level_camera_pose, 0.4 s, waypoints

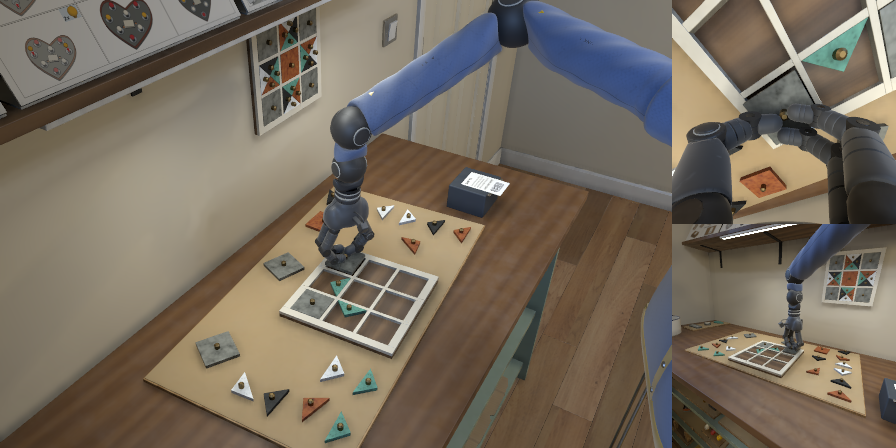R 14 962 1204, -4 100 5, -89 -2 -45, 0, tips 0 -14 159, 15 13 161, -15 3 157. Base. Camera 1004, 0 58 81, 100 1 0
R503740551496600505411498455000t500500500i500500500m500500500 B500500500

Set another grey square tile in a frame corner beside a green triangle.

R504742550495600504411498455000t500508495i500489495
